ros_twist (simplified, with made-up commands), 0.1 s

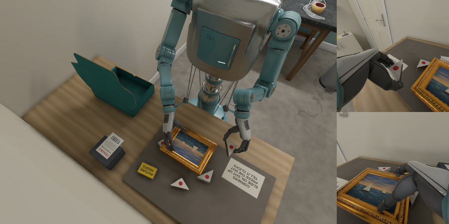R 587 74 99, 5 67 -74, 100 0 7, 96, tips 15 -12 123, 21 106 124, 4 106 125. L 490 285 118, 46 -20 -87, -38 -92 1, 50, tips 15 -14 125, 21 -80 126, 4 -78 125. Base. Camera 908 236 922, -43 -30 -85, -56 83 -1

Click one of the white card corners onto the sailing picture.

right_twist: {linear: {x: -0.001, y: 0.001, z: -0.020}, angular: {x: 0.00, y: 0.00, z: 0.00}}
right_gripper: {position: 0.096}
right_thumb: {thumb_x: 0.000, thumb_y: 0.000, thumb_z: 0.000}
right_index: {index_x: 0.000, index_y: 0.000, index_z: 0.000}
right_middle: {middle_x: 0.000, middle_y: 0.000, middle_z: 0.000}
left_twist: {linear: {x: -0.012, y: -0.056, z: -0.100}, angular: {x: 0.08, y: -0.05, z: 0.16}}
left_gripper: {position: 0.036}
left_thumb: {thumb_x: 0.000, thumb_y: 0.000, thumb_z: 0.000}
left_index: {index_x: 0.000, index_y: 0.000, index_z: 0.000}
left_middle: {middle_x: 0.000, middle_y: 0.000, middle_z: 0.000}
cmd_vel: {linear: {x: 0.000, y: 0.000}, angular: {z: 0.00}}
